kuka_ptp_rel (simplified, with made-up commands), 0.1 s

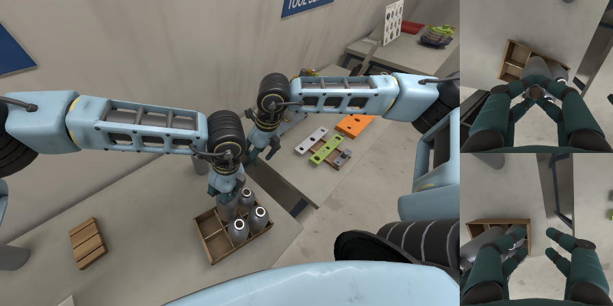R joints 103 58 -105 121 -87 83 -41, 410 -203 244, 1 1 -100, 22 -98 0, 28, tips 19 -22 131, 19 22 131, -19 23 131, -19 -22 131. L joints 106 3 -103 106 -78 74 45, 322 -72 241, 0 0 -100, 59 -80 0, 0, tips 19 4 131, 19 -7 131, -19 -6 130, -19 5 130. Torso joints 762. Base. Camera 126 -23 674, 59 -17 -79, -28 -96 0

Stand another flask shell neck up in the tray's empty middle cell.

R: GRIP(28.8)
L: PTP_REL {A1 -0.19, A2 0.09, A3 -0.16, A4 -0.36, A5 -0.12, A6 -0.03, A7 -0.43}
